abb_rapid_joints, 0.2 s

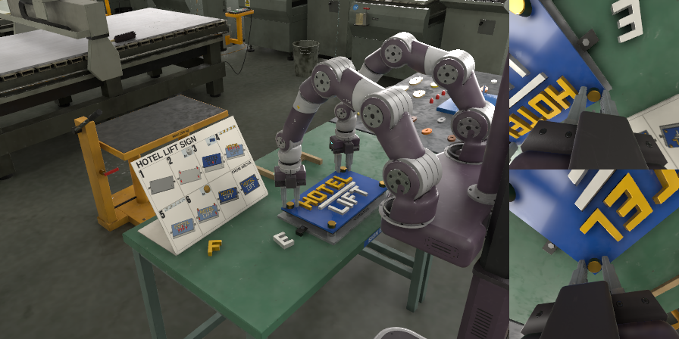R joints -5 31 35 86 0 28 -139, 459 -153 55, 0 0 -100, 58 81 0, 30. L joints -6 33 29 89 0 29 140, 459 147 60, -1 0 -100, 72 69 -1, 28. Torso joints 727. Base. Camera -311 1088 871, 61 -62 -49, -73 -68 -4
T_ROB_R: MoveAbsJ [-5.1,30.6,35.0,85.9,-0.2,28.5,-139.2], vmax, fine, tool0;
T_ROB_R: g_MoveTo 29.7;
T_ROB_L: MoveAbsJ [-6.0,33.1,29.2,89.4,0.3,28.8,139.6], vmax, fine, tool0;
T_ROB_L: g_MoveTo 28.5;
Set_torso [726.8];
Set_base [0.0,0.0,0.0];

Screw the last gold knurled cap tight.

T_ROB_R: MoveAbsJ [-5.1,30.7,35.0,85.9,-0.2,28.5,-139.0], vmax, fine, tool0;
T_ROB_L: MoveAbsJ [-6.1,33.1,29.2,89.3,0.5,28.7,139.2], vmax, fine, tool0;
T_ROB_L: g_MoveTo 28.6;
Set_base [0.0,-0.1,0.0];
